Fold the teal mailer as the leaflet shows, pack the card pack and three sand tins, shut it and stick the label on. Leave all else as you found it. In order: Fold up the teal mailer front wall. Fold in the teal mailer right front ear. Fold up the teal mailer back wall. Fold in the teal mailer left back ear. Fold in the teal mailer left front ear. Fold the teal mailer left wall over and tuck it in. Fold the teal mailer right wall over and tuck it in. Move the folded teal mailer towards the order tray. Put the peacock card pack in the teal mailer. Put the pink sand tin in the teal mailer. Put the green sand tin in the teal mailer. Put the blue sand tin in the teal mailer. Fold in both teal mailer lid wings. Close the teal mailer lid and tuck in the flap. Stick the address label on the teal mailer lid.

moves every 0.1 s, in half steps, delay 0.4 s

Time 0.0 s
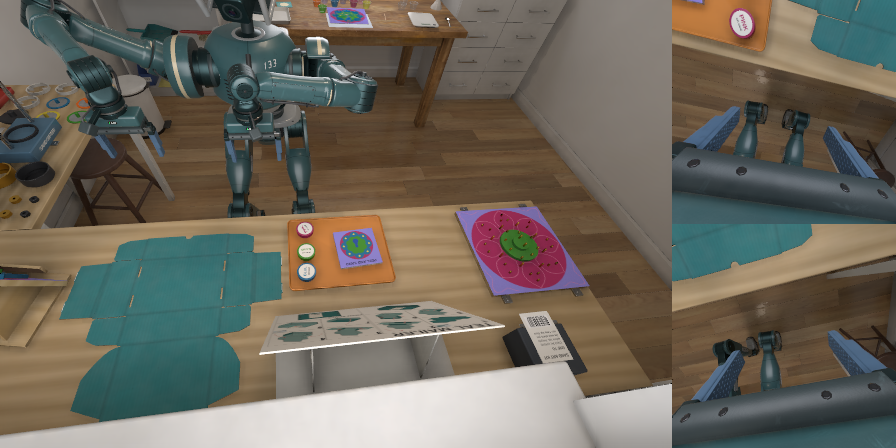C554 R376643409500600499401500488110e325585465 L454647411499600500401500488110e522608438

hold
R500496500 L500496500
R500484500e500484500 L500484500e500484500
R500468500e500468500 L500468500e500468500
R500454500e500456500 L500454500e500456500
R500446500e501454501 L500446500e499452501
R500450500e501454501 L500450500e499454501
R500458500e500458500 L499458501e500458500
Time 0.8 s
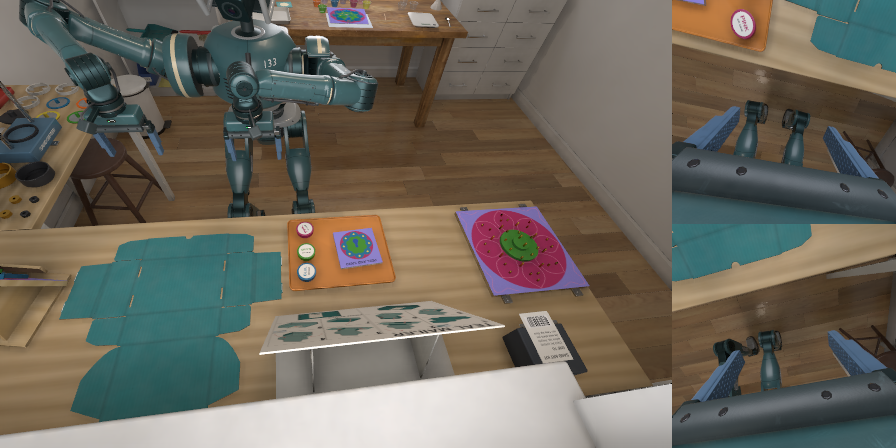C554 R376640409500600499401500488110e326582465 L454643411499600501401500488110e522605438

R500460500e500458500 L500460500e500458500
R500460500e500458500 L500460500e500458500
R500458500e500458500 L500458500e500458500
R500458500e500458500 L500458500e500460500
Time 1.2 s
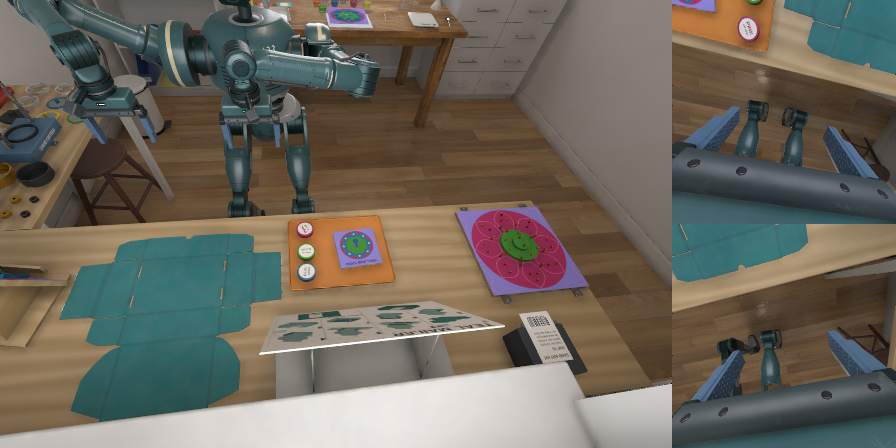C554 R376629409500600499401500488110e326572465 L454633411499600500401499488110e522595438

R500460500e500458500 L500460500e500460500
R500466500e499460499 L500466500e501462499
R500476500e497468497 L500476500e501468499
hold
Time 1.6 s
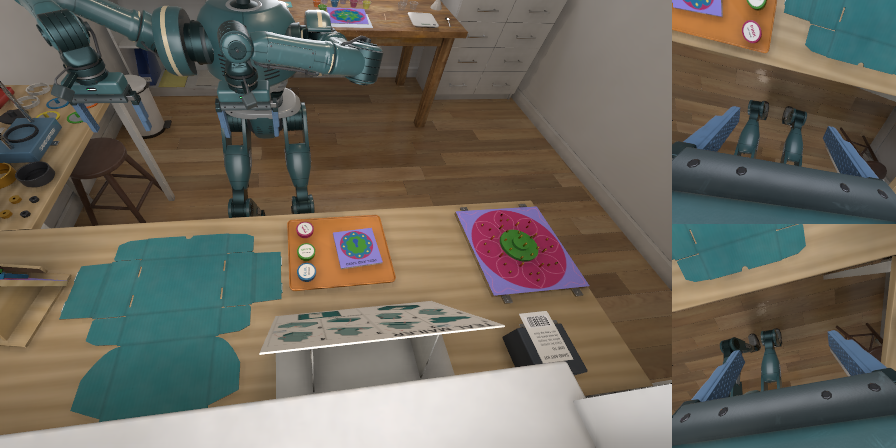C554 R376620409500600499401500488110e326563465 L454624411499600500401499488110e522586438

hold
R500500500
hold
hold
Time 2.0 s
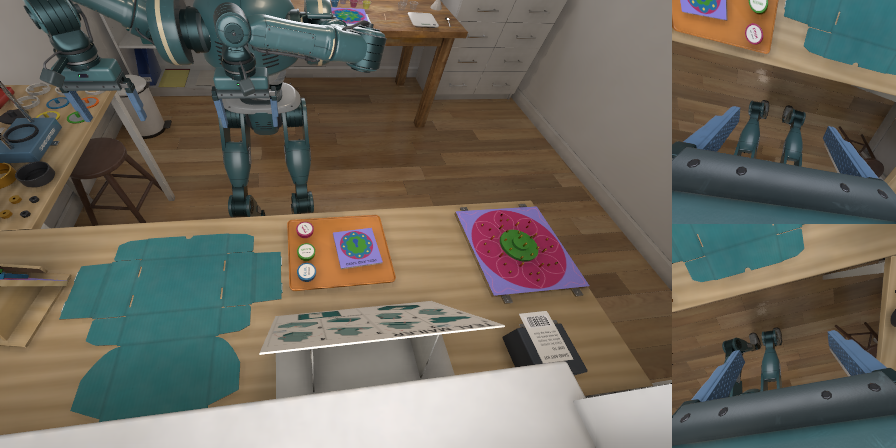C554 R376615409500600499401500488110e325557465 L454619411499600500401500488110e522580438

hold
L497500500501498501500
L490502505503496506500
L481506509505494510500
L472506512508488515500e503504500
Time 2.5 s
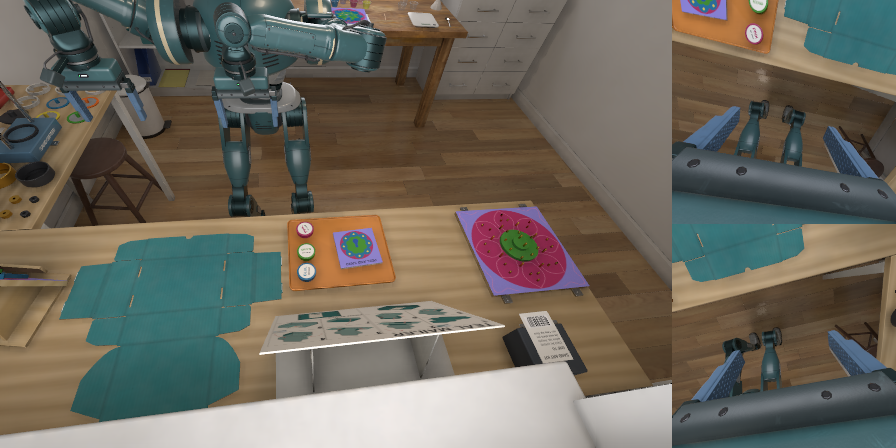C554 R376615409500600499401500488110e325557465 L454619411499600501401500488110e522580438

L462506517511484521500e504502501
L456504522515480525500e507506501
L447502528521476530500e508512500
L440498529525470534500e508514500
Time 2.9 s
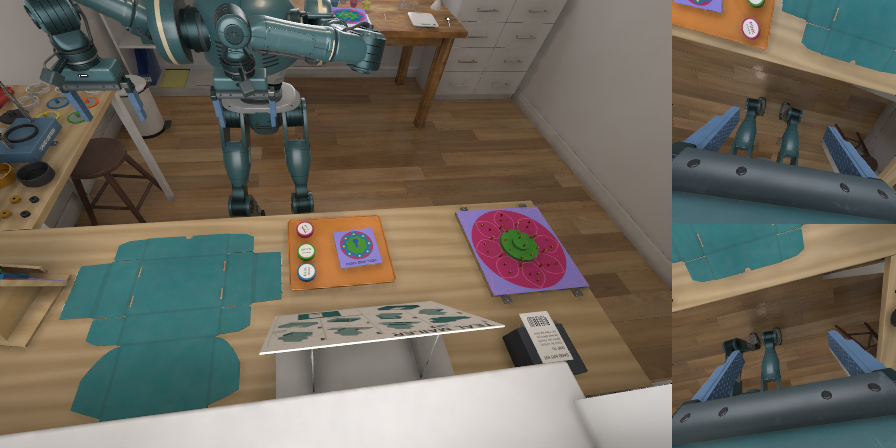C554 R376615409500600499401500488110e325557465 L452619412494600503401495484110e522582437

L435492532530464536500e508516500
L431482534538460538500e508516500
L428470534545456539500e508518500
L426460530554452539500e508520500
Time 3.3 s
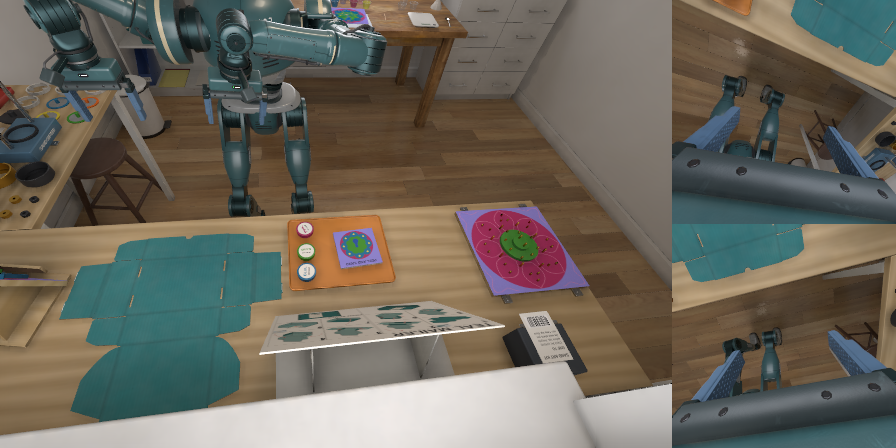C554 R376615409500600499401500488110e325557465 L442620417474596513408479467110e523583437

L426450524563448541500e508522500
L430438514571446541500e514522502
L438430503579444538500e514526502
L447422487589442536500e514528502
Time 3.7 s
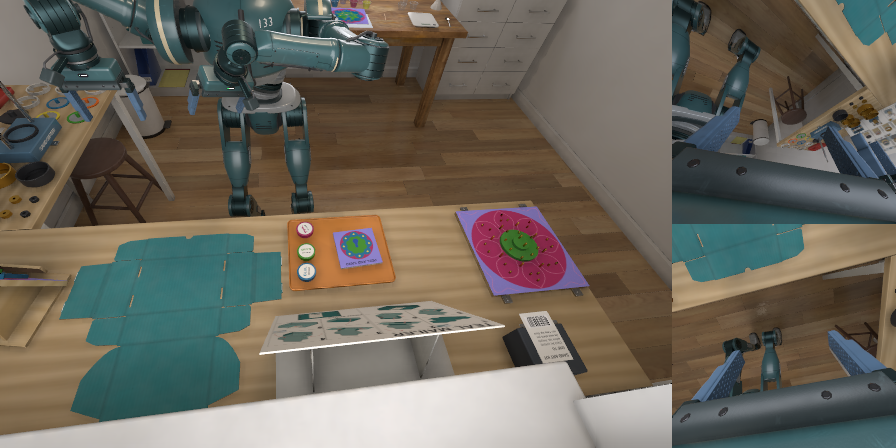C554 R376615409500600499401500488110e325557465 L427615424444579526430472434110e525587437

L458422469598442536500e516528504
L470426450605444537500e517530505
L483436430610444537500e513530504
L498448414616446536500
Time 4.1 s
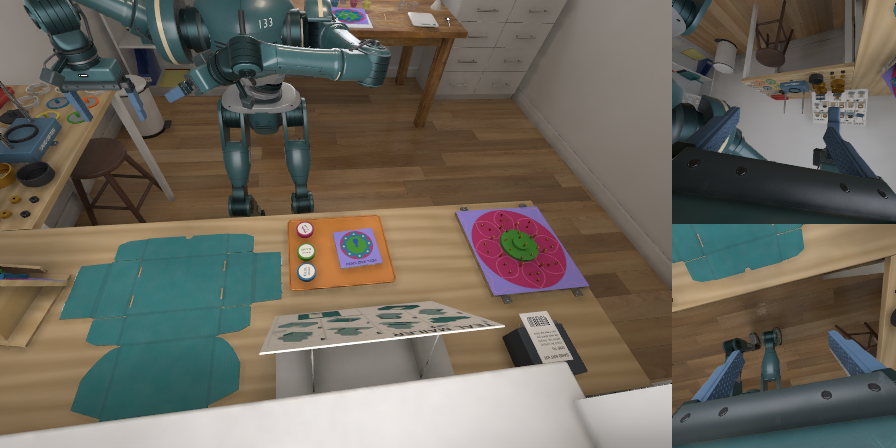C554 R376615409500600499401500488110e325557465 L413602425415543529468502405110e528592438

L513466400620448535500
L527492391622450536500
L538518388622450536500
L549544390622448536500
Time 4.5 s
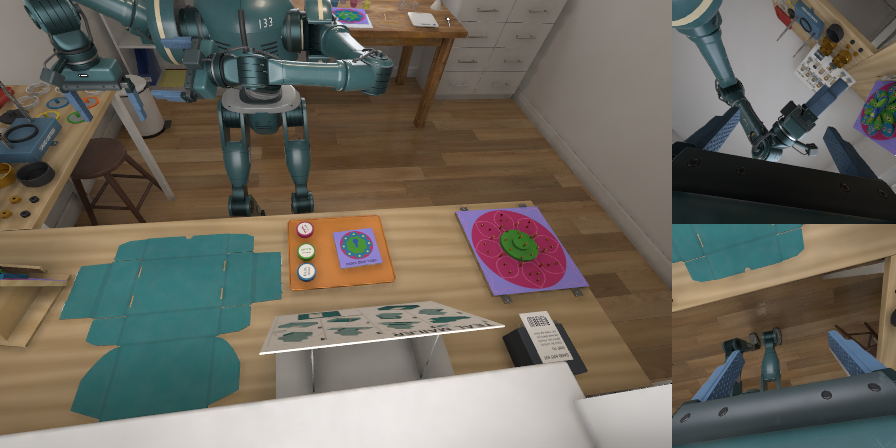C554 R376615409500600499401500488110e325557465 L407587413400502507497568426110e530597438

L560570397620448538500
L566594411618446538500e510526507
L574612429612446535500e512518508
L579622450606444533500e513518509
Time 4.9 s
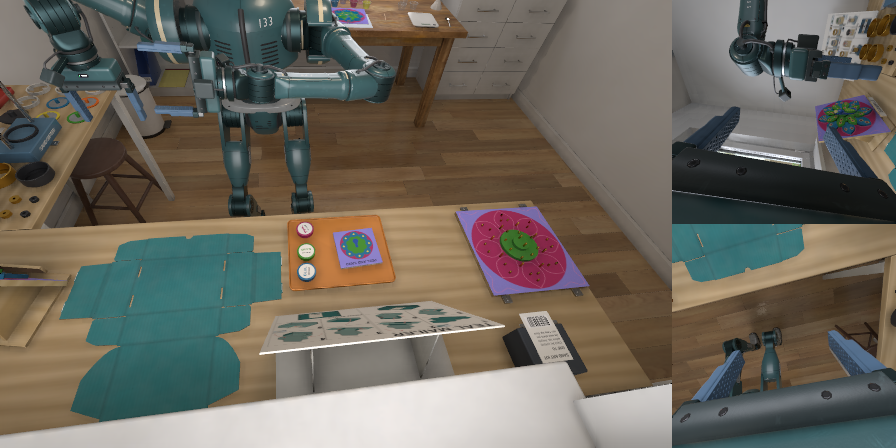C554 R376615409500600499401500488110e325557465 L414588391407489464487599504110e533602440

L581632471600442527500e509520508
L580634493593440523500e509520508
L581630509587440518500e509518508
L582622526578442512500e509514508
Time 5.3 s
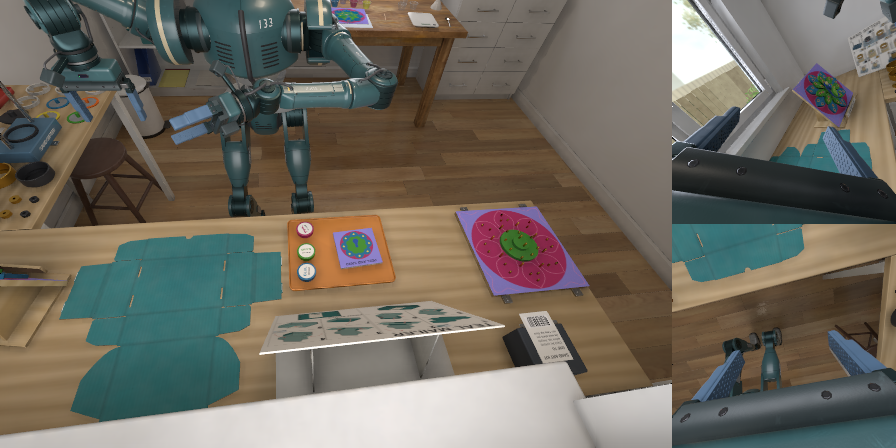C554 R376615409500600499401500488110e325557465 L428609374430513430449559562110e536608442

L581608536568444506500
L581596542559448500500
L577580544549452497500
L573566545544456494500
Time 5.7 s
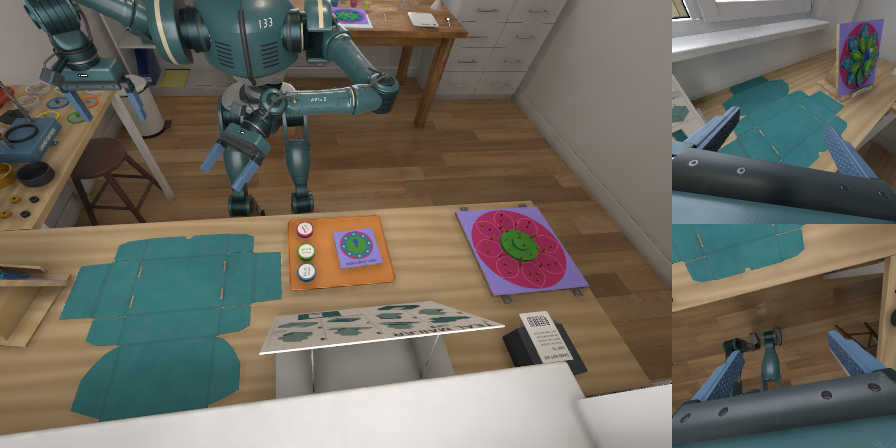C554 R376615409500600499401500488110e325557465 L446636374457553427416506554110e538612444

L567554543538460491500
L560542539531466490500
L551532536525472490500
L544524532521478492500
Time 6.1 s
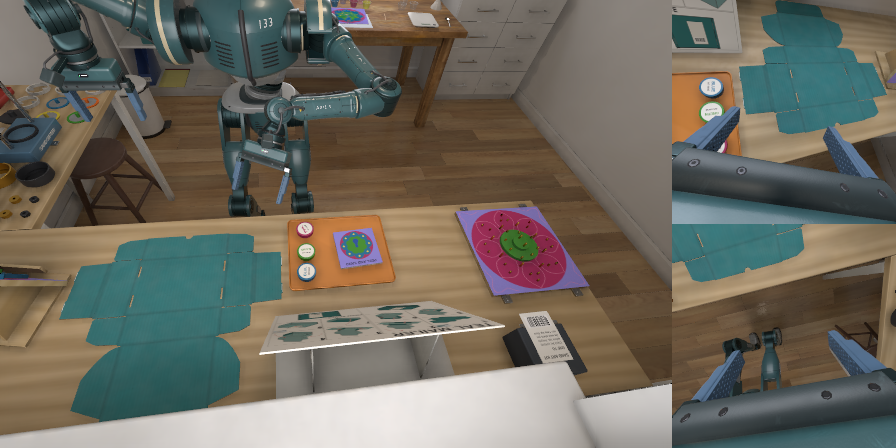C554 R376615409500600499401500488110e325557465 L462655384482580442402490518110e541615446

L535518527517482494500
L526514519514486494500
L516508512507490495500
L506502505503496497500
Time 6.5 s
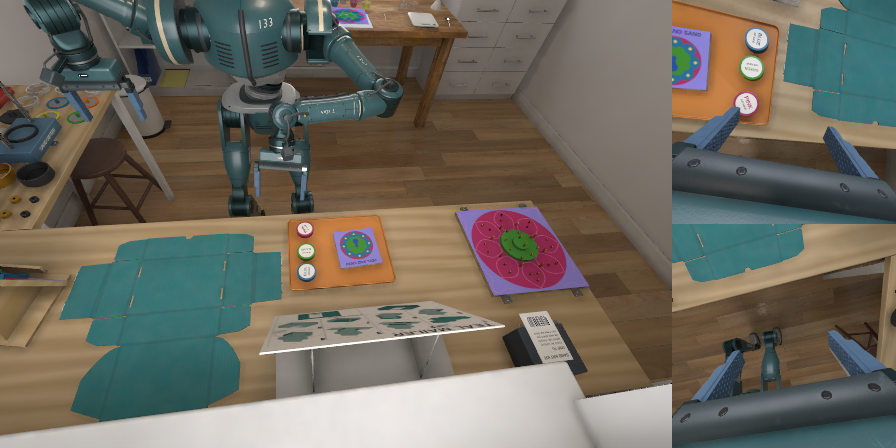C554 R376615409500600499401500488110e325557465 L474664392499591458400495492110e542616448

L503500503
hold
hold
hold
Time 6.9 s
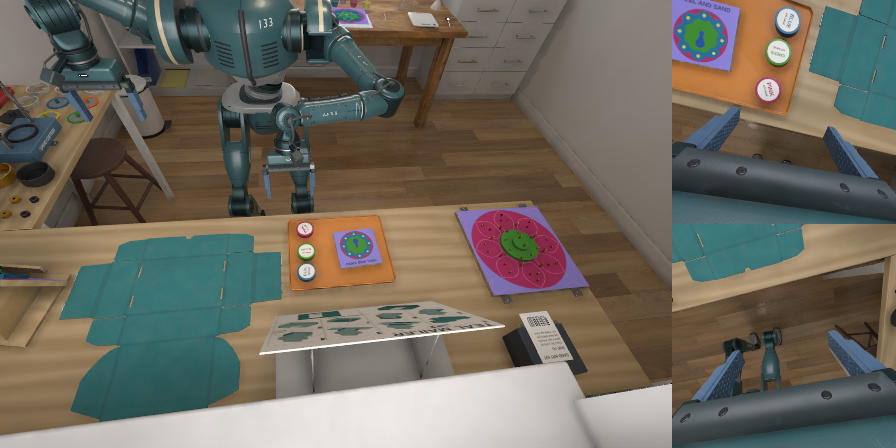C554 R376615409500600499401500488110e325557465 L479666396506594466401500483110e543617448

hold
R503500500501504496500
R507502501500510489500
R513502501502518480500e488508513
R520500502502528472500e484510518
R525498499504536463500e478516521
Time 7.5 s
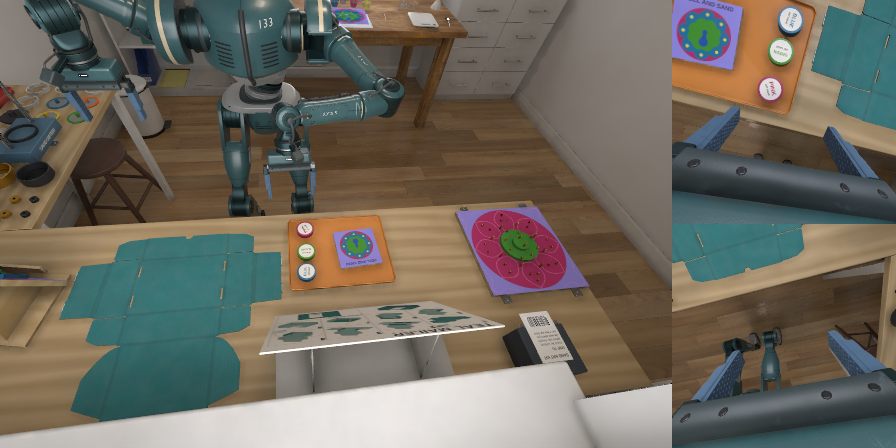C554 R376615409501600499401501489110e325557465 L479666396506594466401500483110e543616448

R531494496507542454500e473524524
R535486489509550446500e471530528
R539474484513558439500e469536531
R539462476518566430500e466546531
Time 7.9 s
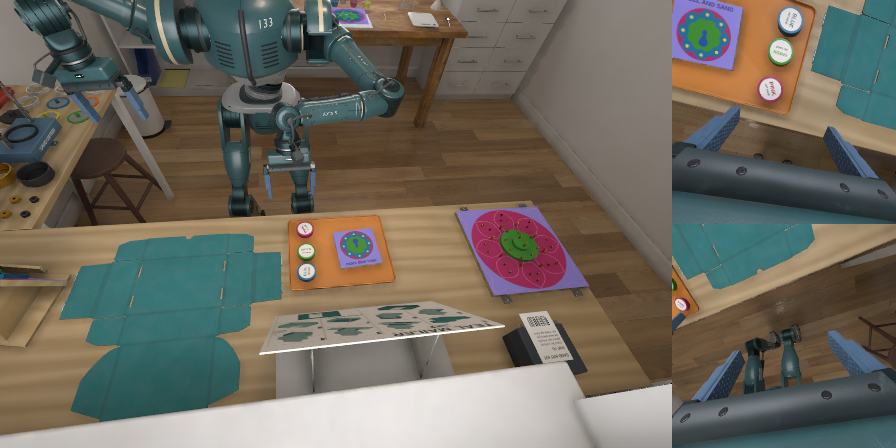C554 R380615409520598499402521508110e322560468 L479666396506594466401500483110e543616448

R533450465527570421500e464554530
R522440452535574412500e466564528
R508432442543576406500e469568528
R490428431553576399500e473576524
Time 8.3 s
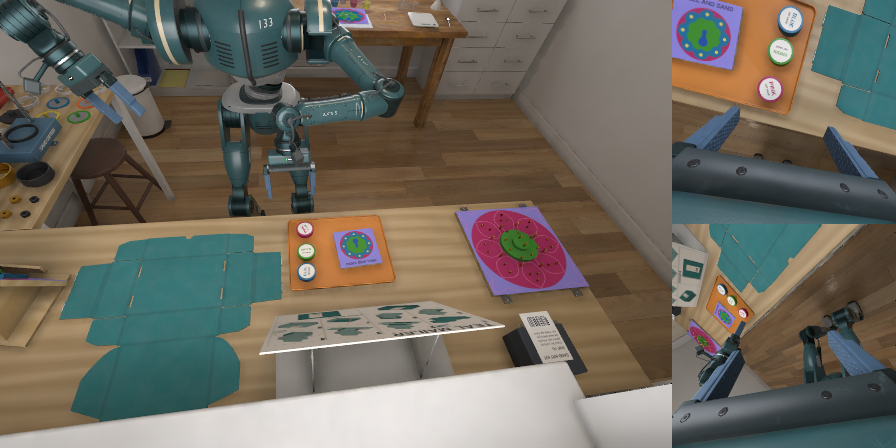C554 R388610406559580491431556547110e315567474 L479666396506594466401500483110e543616448

R467432421562574391500e477582519
R445448412573568385500e482588511
R430474408581562379500e487592505
R421508406590556373500e496596496
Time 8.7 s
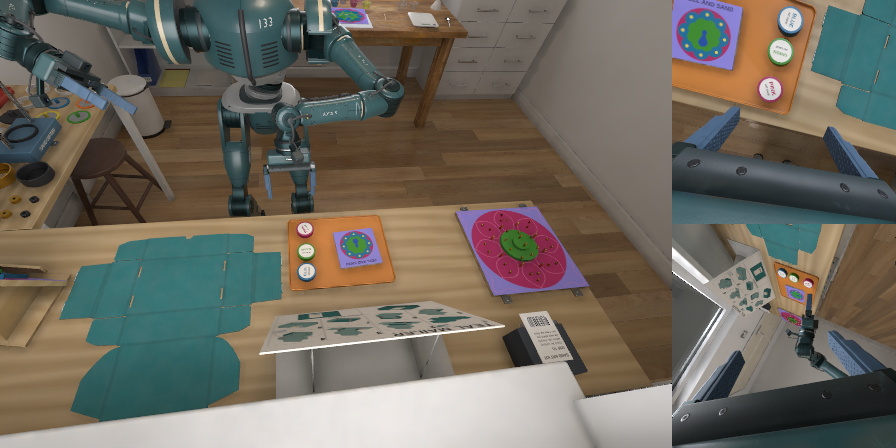C554 R390596394588534467510554583110e309581480 L479666396506594466401500483110e543616448

R428546407597548372500e505604483
R447588413604538373500e513600474
R479622426608530374500
R517652443614524379500
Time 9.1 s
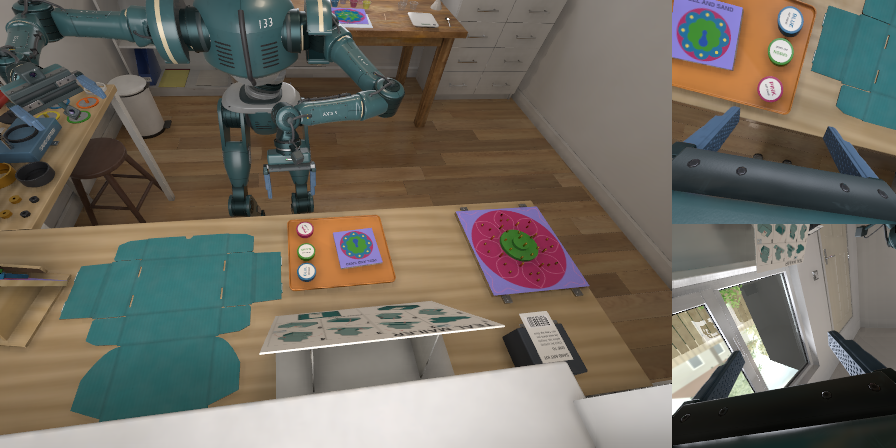C554 R376589375574489433561467572110e306599481 L479666396506594466401500483110e543616448

R557668462617518391500
R587668480615516405500
R599654490609516421500e557572433
R597634492598522438500e564556425
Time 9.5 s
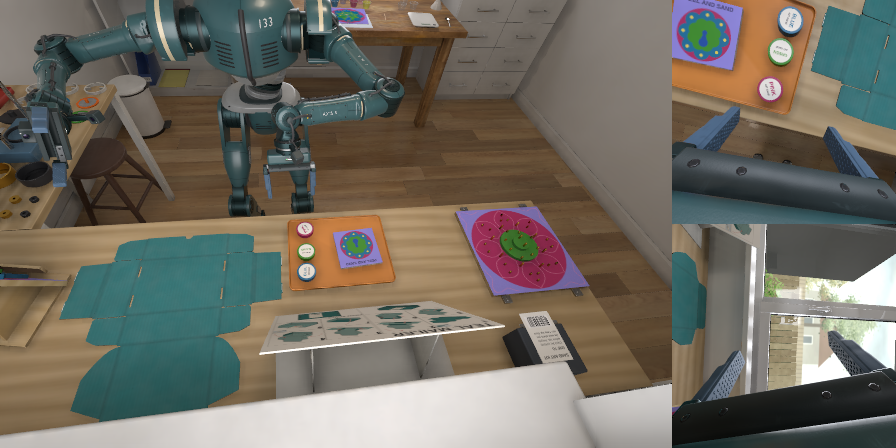C554 R370613359547498412501400502110e310619474 L479666396506594466401500483110e543616448

R586608487587528455500e568538421
R580586487578530469500e572526419
R576568491570532480500e573514421
R574554500563534488500e575502425
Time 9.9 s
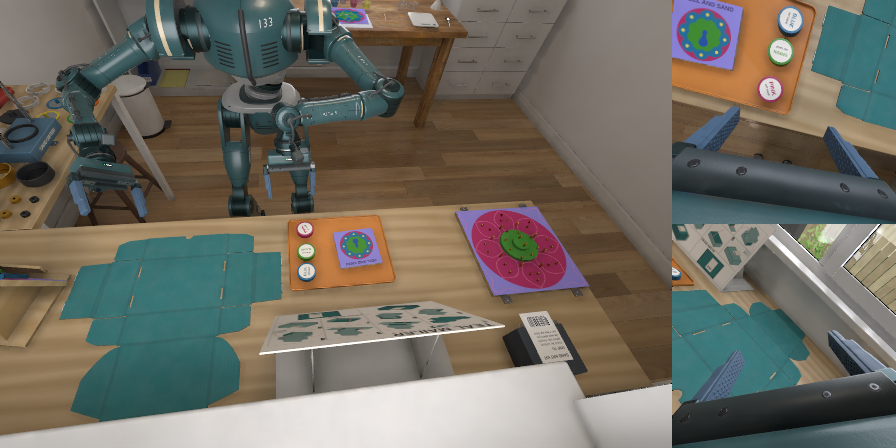C554 R389646355547539421444444439110e321633460 L479666396506594466401500483110e543616448

R570540504556534495500e574494432
R564526510548534501500e571486438
R556516513541534505500e568482443
R547506514534532507500e565478451
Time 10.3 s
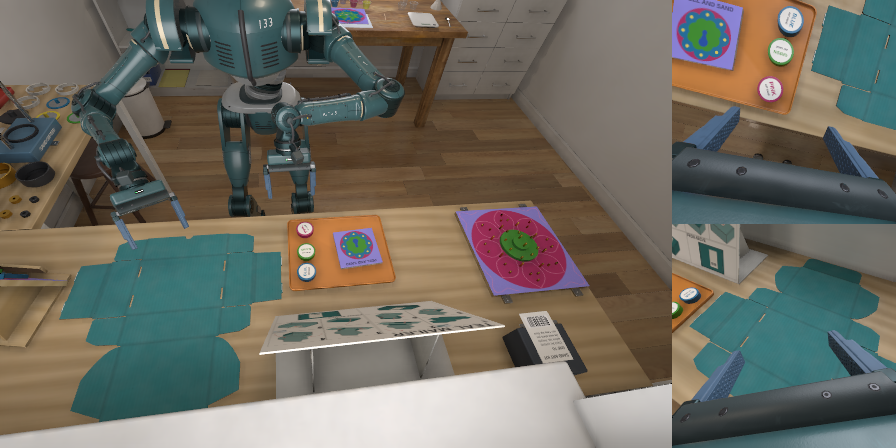C554 R406661353541568439423490437110e337637444 L479666396506594466401500483110e543616448

R540500515529530510500e561476458
R533494514522528512500e554476465
R526490513516524512500e547478473
R519490512512520511500e540480477
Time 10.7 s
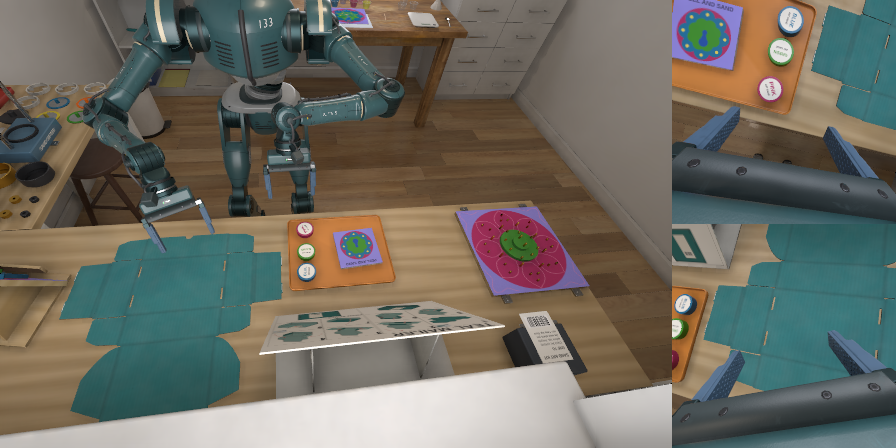C554 R418665355527585455410506457110e351633432 L479666396506594466401500483110e543617448

R515490511510516509500e532482483
R510492507507512507500e525486488
R507494504503508506500
hold
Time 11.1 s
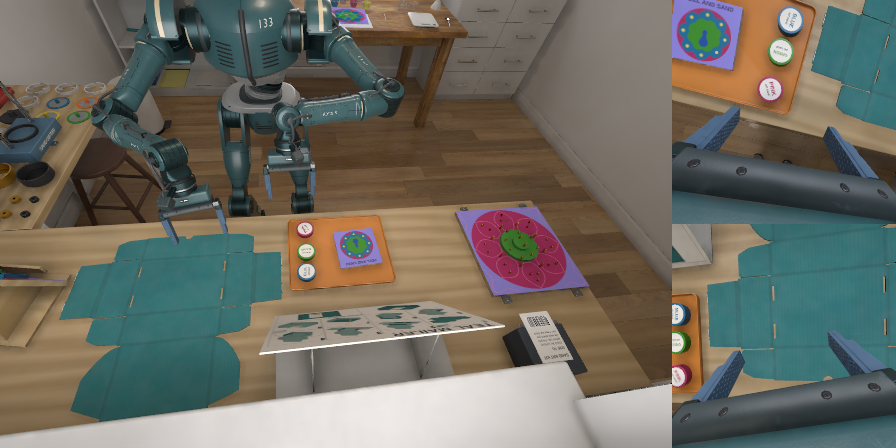C554 R424664358512592464403503475110e362629426 L479666396506594466401500483110e543616448

R500498500500502500500
hold
hold
hold
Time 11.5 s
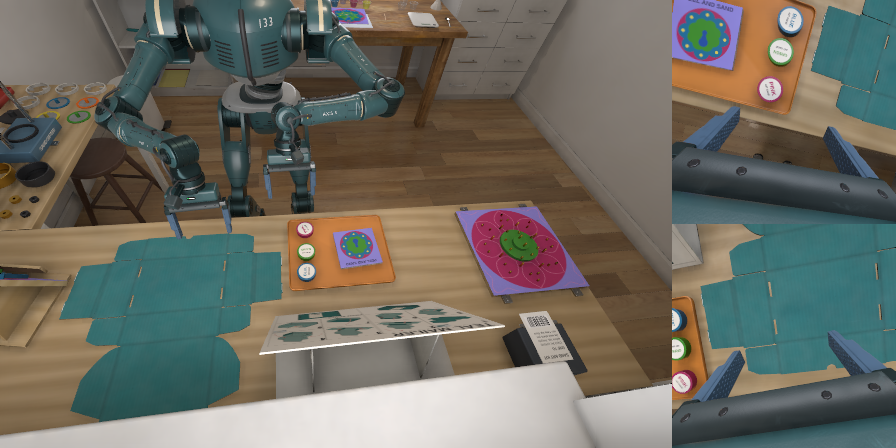C554 R426663359506594466402500481110e365627424 L479666396506594466401500483110e543616448

B502498499
B507493498
B515485496
B523478493
B529472491
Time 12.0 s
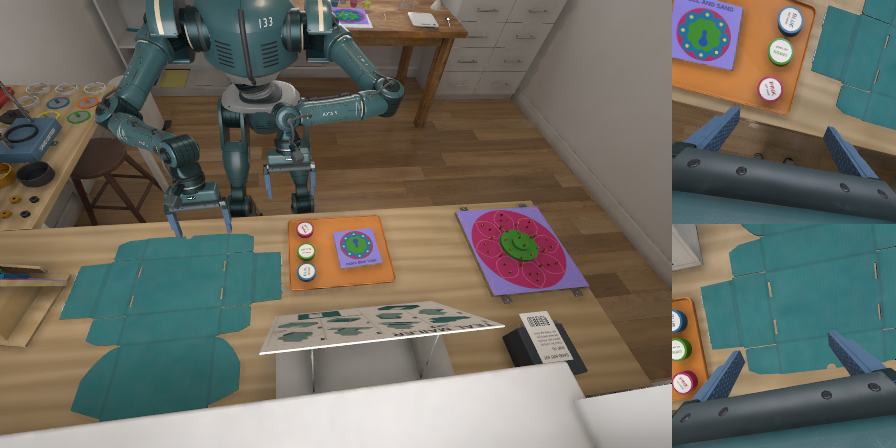C554 R426662359506594466402500482110e365627424 L479666396506594466401500483110e542616448

B533468490
B535466489
B534467489
B531470490
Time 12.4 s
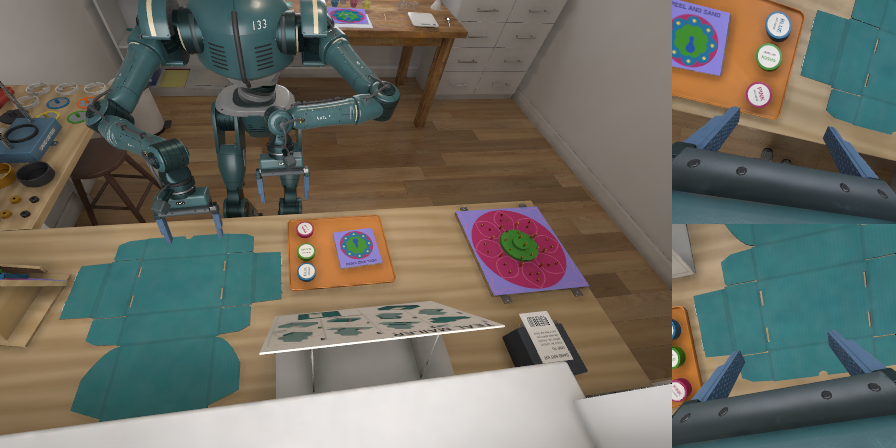C554 R418662352506594466401500483110e356627416 L471666388505594466401500485110e534616437

R501500501 B527474492
B521479494
L500500500 B514487496
B506495498
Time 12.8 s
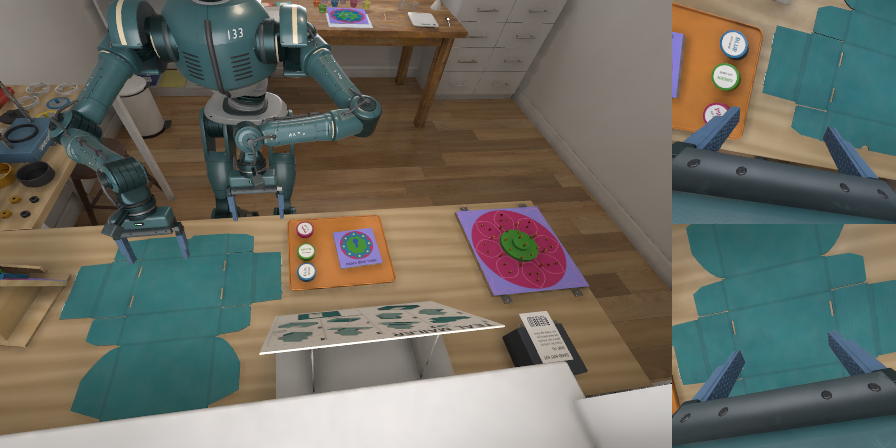C554 R400663336505594466401500486110e341627403 L455666371504594466401500488110e519616418

hold
hold
hold
hold
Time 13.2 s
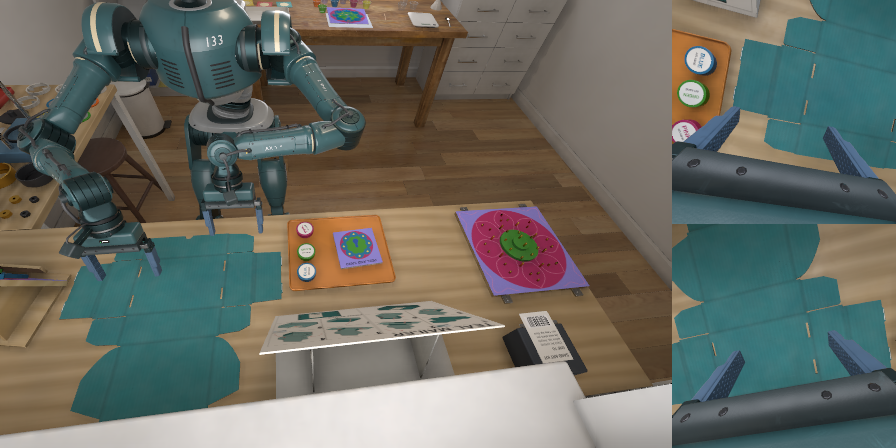C554 R390663328505594466401500488110e334627397 L446666362504594466401500489110e512616409

hold
hold
R499532501 L500518500
R499566501 L500536500
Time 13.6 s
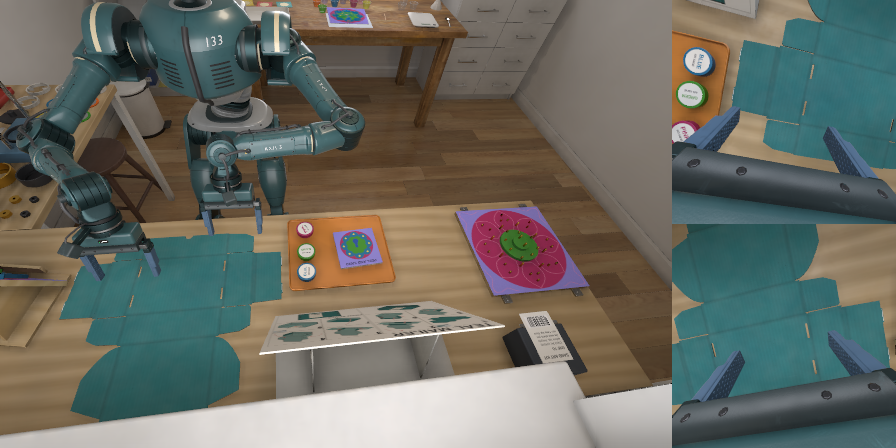C554 R391663328504594466401500488110e334627397 L446666362504594466401500489110e513616410

R497584500 L500546500
R499578501 L499544499
R499578501 L500540500
R499574501 L500534500
R499548501 L500520500
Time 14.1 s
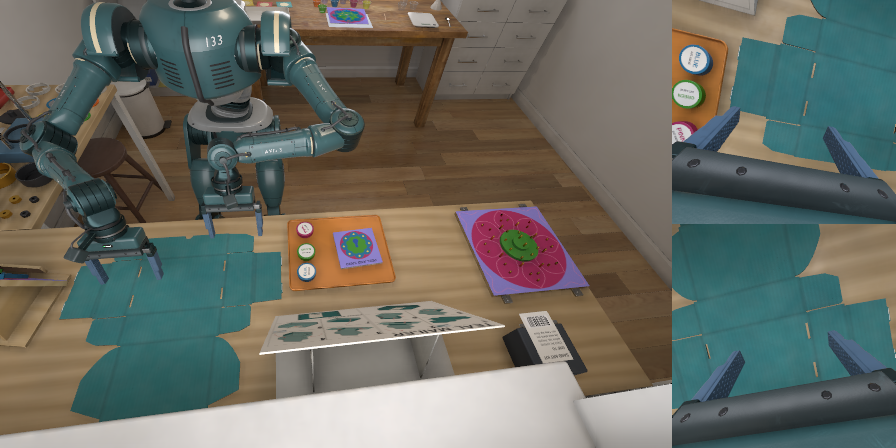C554 R390671328504594466401500488110e334631399 L446671362504594466401500489110e512619410

hold
hold
hold
R500502500
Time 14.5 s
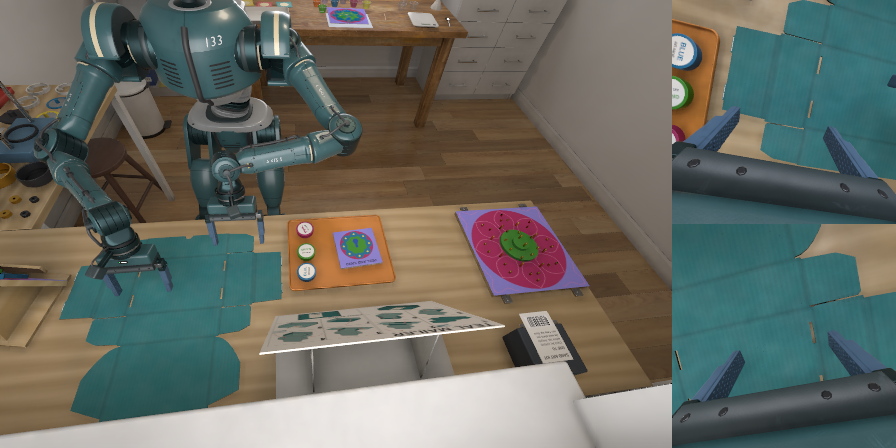C554 R390687328504594466401500488110e336637401 L446679362504594466401500489110e512623411

R500516500
R501530501
R500530503501502501500
R499522501
R499524501
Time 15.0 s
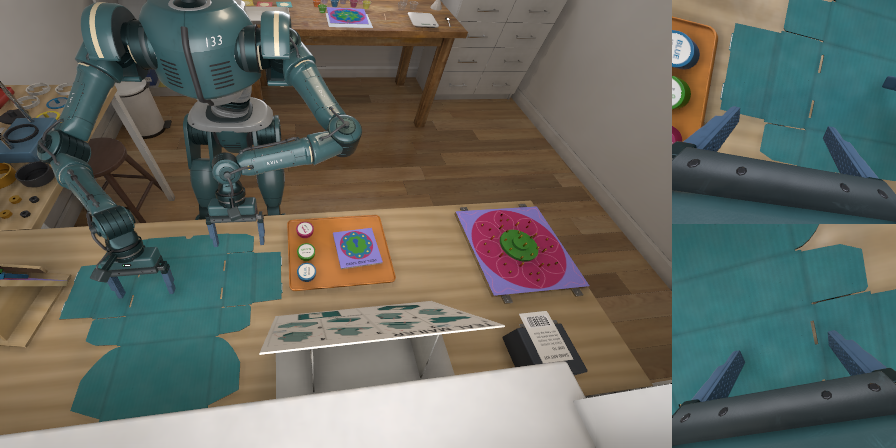C554 R390688328504594466401500488110e336638402 L446679362504594466401500489110e512623411

R497522503
R498520511
R497520521 L500502497
R494520536
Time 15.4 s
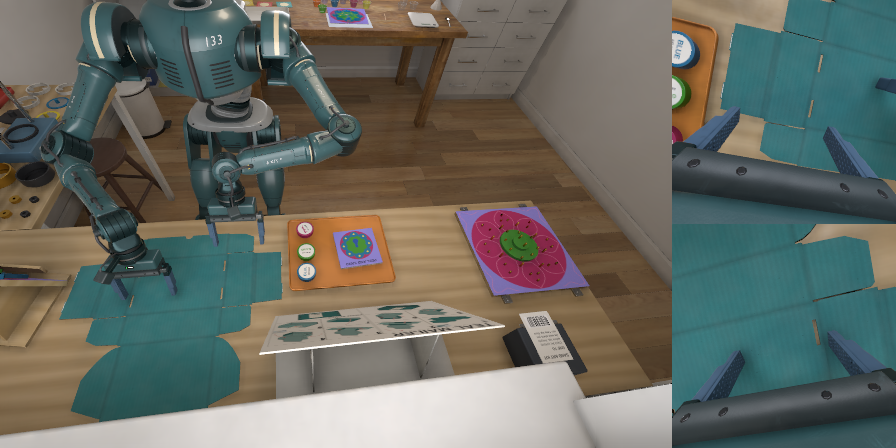C554 R390691328505594466401501488110e336639402 L446679362504594465401500489110e512623411

R493520543
R492520544
R492520544506502503500
R492520544
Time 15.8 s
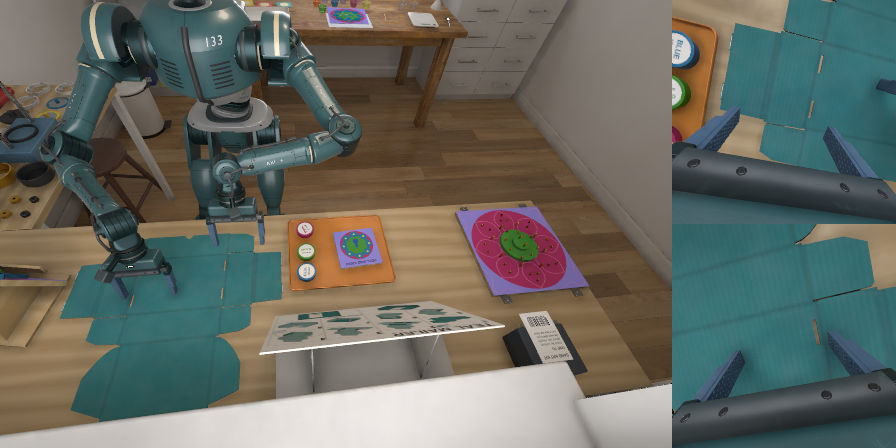C554 R390691330505593465401501489110e334640403 L446679362504594466401500489110e512623411

R492520544
R493520546
R493520546
R493522546503502503500
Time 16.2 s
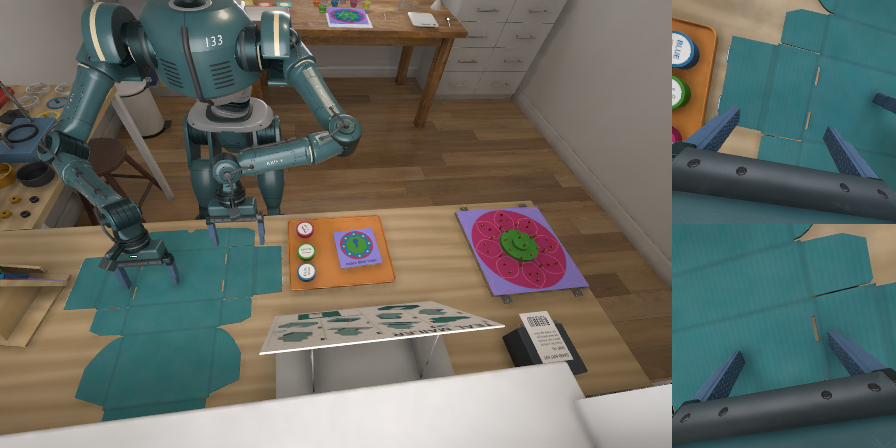C554 R389691337504593464401501490110e330642407 L446679362504594466401500489110e512623411

R491522546
R491522546
R492520544509500502500
R494520533
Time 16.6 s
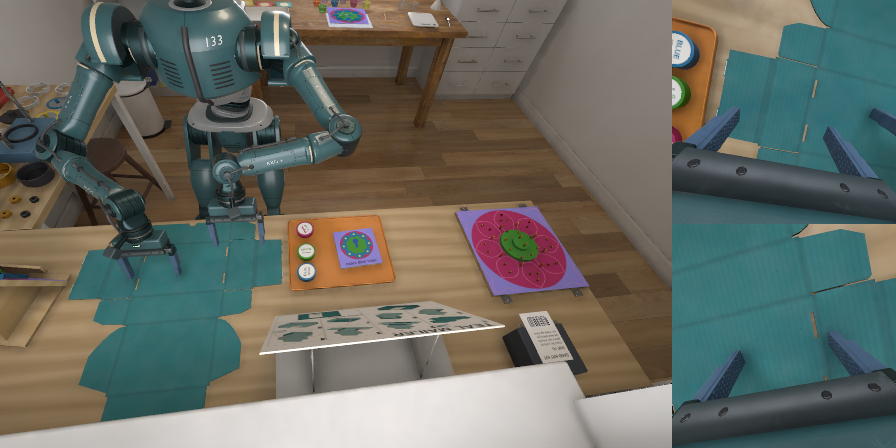C554 R388691344504593464400501490110e325643410 L446679362504594466401500489110e512623411

hold
hold
R485488516506500503460 L477514490
R474462525509500502460 L454526479
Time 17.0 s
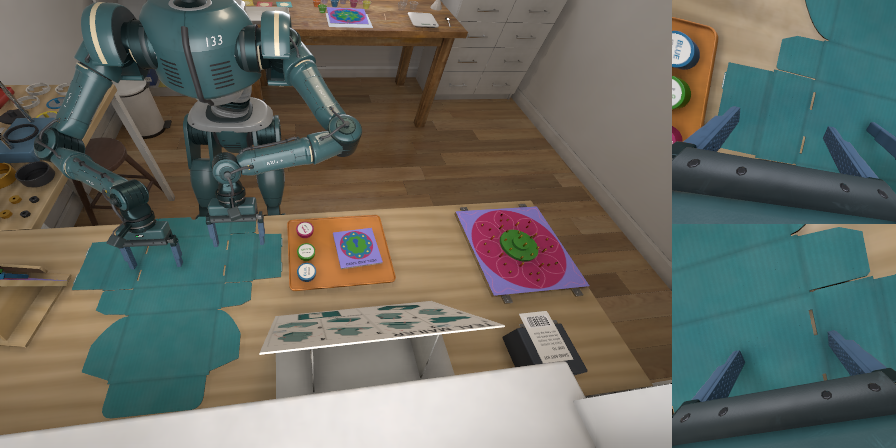C554 R387691351504593464400501492110e322644412 L446679362504594466401500489110e512623411

R471452544509500502460 L441532478
R475466572513500501460 L444530478500502500500e444510475
R477480590516500501460 L444532478
R477482590517500502460 L444530475
